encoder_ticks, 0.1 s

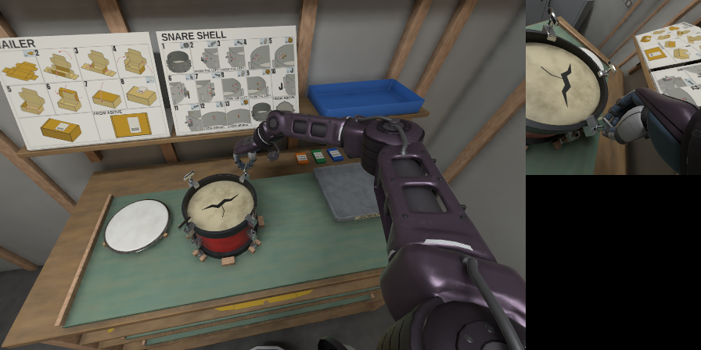R joints 85 42 -101 70 115 -40 -46, 614 -169 228, 11 -1 -99, 52 85 5, 8, tips 13 28 105, 20 49 105, 5 49 106, -9 36 47, -18 35 43. Torso joints 831. Base. Head -22 46. Camera 127 -33 704, 64 -26 -72, -37 -93 0
3020,2528,897,2846,3362,1593,1525,8,13,28,105,20,49,105,5,49,106,-9,36,47,-18,35,43,831,0,0,2048,1798,2570

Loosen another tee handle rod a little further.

3088,2515,834,2885,3339,1617,1615,17,13,24,105,20,53,105,5,54,106,-9,35,50,-18,34,46,831,0,0,2048,1799,2570
